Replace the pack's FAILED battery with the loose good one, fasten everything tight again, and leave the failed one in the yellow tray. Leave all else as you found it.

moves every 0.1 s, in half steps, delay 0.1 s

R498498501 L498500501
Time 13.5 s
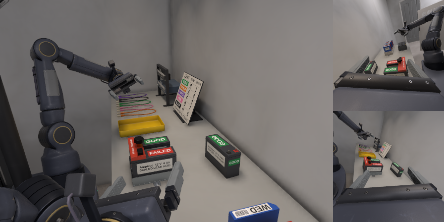C521 R492566335523507597591463481110e402549288 L463559462545507411417539461110e379520476

R498494501 L498496501
R498484501e500486500 L498484501e500486500
R500470500e502470499 L498470501e500468500
R500458500e500460500 L498458501e500458500
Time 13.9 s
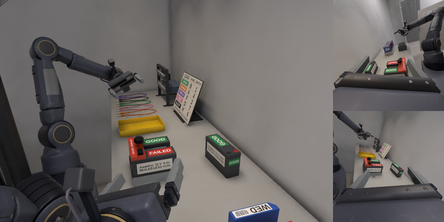C521 R492562335523507597591464481110e402546288 L463556463545507411417539461110e378517476

R498450501e499456503 L500450500e498458496
R498448501e499456503 L500448500e496458497
R498456501e500460500 L498456501e500460500
R498460501e500460500 L498462501e500460500
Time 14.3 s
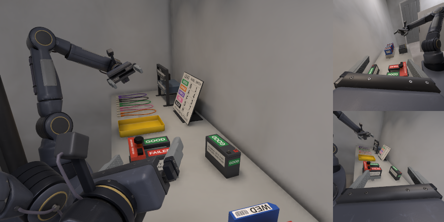C521 R492552335523507597591463481110e402536289 L463545463545507411417539461110e378508475

R498460501e500460500 L499460498e500460500
R500462500e500460500 L498462501e500460500
R498460501e500460500 L498460501e500460500
R498458501e500460500 L498460501e501460502
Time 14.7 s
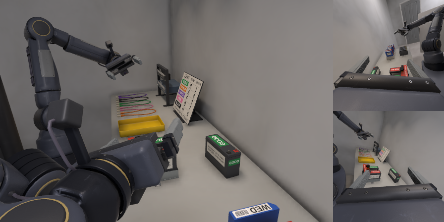C521 R492543335523507597591464481110e402527289 L463537462545507411417539461110e378499475

R498460501e500460500 L498462501e501460502
R500464500e501462497 L498464501e501460502
R498470501e500462496 L500468500e504460503
R498482501e501476497 L498482501e505472504
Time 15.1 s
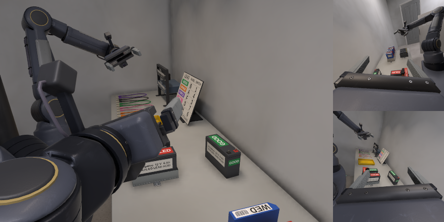C521 R492536335523507597591464481110e402519288 L463529462545507411417539461110e378490476

L498494501
hold
hold
hold
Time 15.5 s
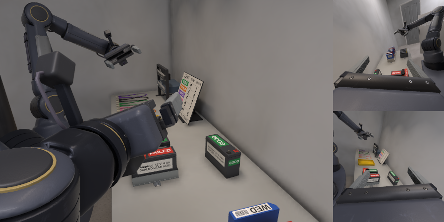C521 R492535335523507597591464481110e402518288 L463528462545507411417539461110e379489476

hold
hold
R502500508497498504500
R506502520494496510500
R509504534492494515500e524482507
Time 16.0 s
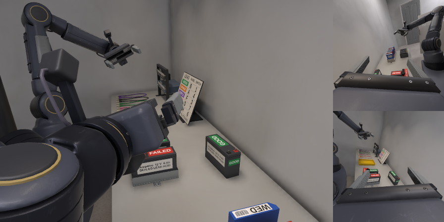C521 R493535337521510597593466483110e404516289 L463528462545507411417539461110e379489476

R512508548489492522500e532478508
R514514560484490529500e542468516
R513518572478490535500e550460526
R512520582472490537500e553456535
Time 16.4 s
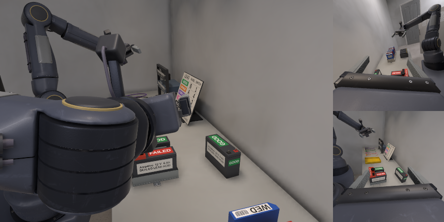C521 R496538350511525596599485493110e413510293 L463528462545507411417539461110e379489476

R508526591469490539500e557452544
R502530597464494539500e558450553
R495536602458496540500e555448566
R488540601454500538500e552450577
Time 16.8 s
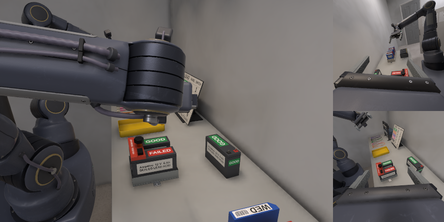C521 R496547374491554584598519498110e426498305 L463528463545507411417539461110e379489476

R481544601453504534500e545452585
R476548596450506529500e538456593
R469550591449508523500 L497500499
R465552584448512517500
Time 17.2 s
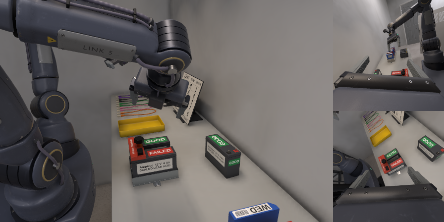C521 R492556392482577562593534485110e434489326 L463528463545507411417539461110e379489476

R462552574448514509500
R460550566452516503500
R461550559454518499500e484486602
R465546548460516494500e476492596
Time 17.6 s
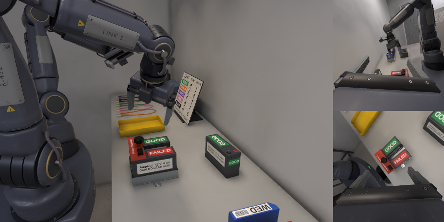C521 R483569409485595528588526460110e434484347 L463528463545507411417539461110e379489476

R467542540466516491500e474496587
R468538533469514489500e471500574
R474534523476512488500e472504562
R476530519480512488500e474506553
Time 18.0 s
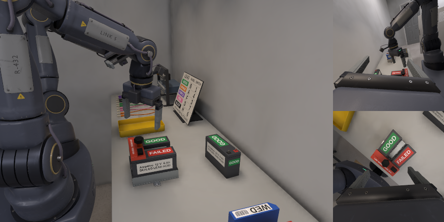C521 R478577416493599509585510448110e427484365 L463528463545507411417539461110e379489476

R482522514485510490500e478506539
R487514509489506492500e482506530
R493508504494502497500e489504517
R496504500e495502507
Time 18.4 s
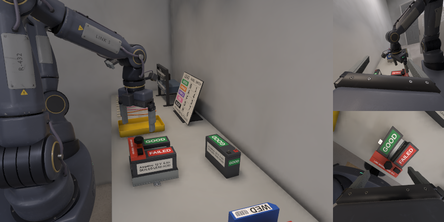C521 R475581418500600500582500443110e424485372 L463528463545507411417539461110e379489476

R498500496499500498500
R498498496
hold
hold
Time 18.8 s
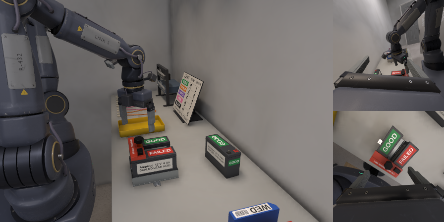C521 R475581418500600500582500443110e423485372 L463528463545507411417539461110e379489476

hold
hold
R498498496
R497498495
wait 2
R499502498500500500461 L496498500
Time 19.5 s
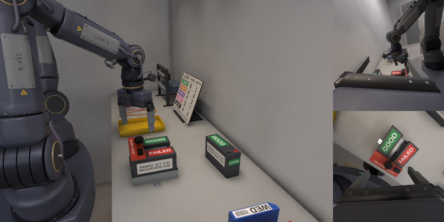C521 R474581418500600500582500443110e423485371 L463528463545507411417539461110e379489476

R499518498e498504517 L479498516
R499538498501502502460e494508535 L459498533
R497550499503502501460e491514548 L444498548
R499550498502500499460e493514547 L437500552
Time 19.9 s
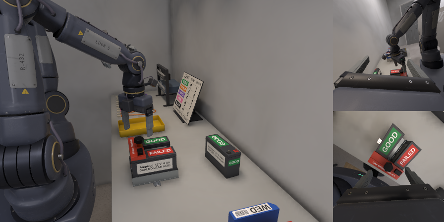C521 R475588418499600500582501442079e422487378 L455528470545507411417539461110e377489475

R499542498500500500466e499512537 L443500546
R499530498500500500500 L458498531
R498518496 L477498517
L492498502
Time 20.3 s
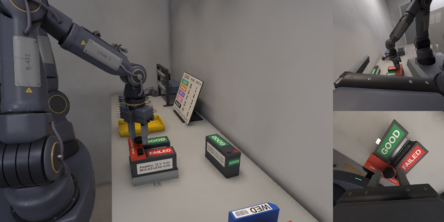C521 R474595418500600500582500443045e422489384 L446528478545507411417539461110e377489475

hold
R501498497500500500473
hold
R499498498
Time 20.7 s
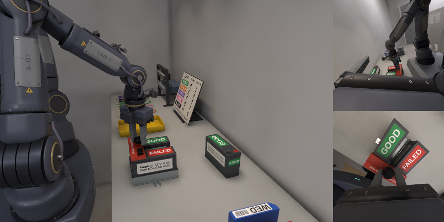C521 R475595418499600500582500443032e422489384 L446528478545507411417539461110e377489475

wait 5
L497498495
hold
hold
hold
